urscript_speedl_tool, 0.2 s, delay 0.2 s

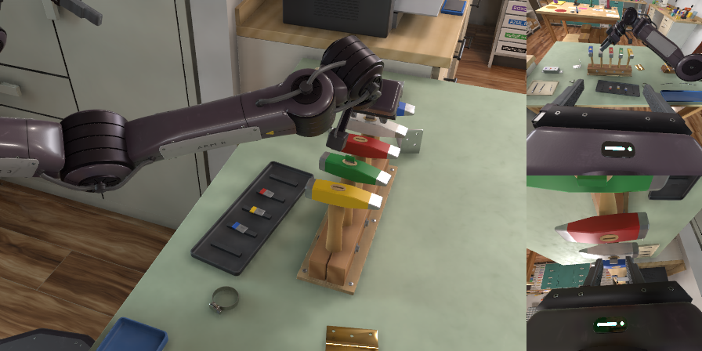R 163 518 785, 27 74 61, -92 0 40, 41. L -258 370 915, 83 38 -42, -45 0 -89, 110. Camera 716, -2 64 77, 100 3 0

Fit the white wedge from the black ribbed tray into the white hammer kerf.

speedl(in_tool([-0.022, 0.028, -0.150, 0.33, 0.20, 0.00]), a=5) # right
rq_move(116) # right
speedl(in_tool([0.000, 0.000, 0.000, 0.00, 0.00, 0.00]), a=5) # left
rq_move(0) # left
